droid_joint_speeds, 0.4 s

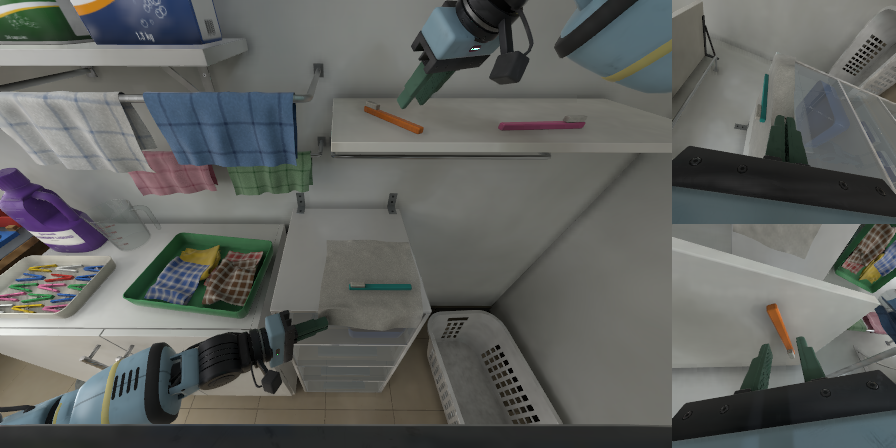R joints 126 33 -72 86 89 -86 25, 582 -135 1295, 50 30 -81, -51 86 0, 34. L joints 40 48 -67 119 34 -6 102, 370 32 882, 42 -88 -23, -22 15 -96, 2. Torso joints 472. Base. Head 0 43. Camera 152 0 1397, 73 0 -68, 0 -100 0

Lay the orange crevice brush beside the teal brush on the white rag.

[-0.08, -0.02, -0.01, -0.02, -0.05, 0.08, -0.05, 0.69, 0.00, 0.00, 0.00, 0.00, 0.00, 0.00, 0.00, 1.00, 0.000, 0.000, 0.000, 0.000, 0.00, 0.00]
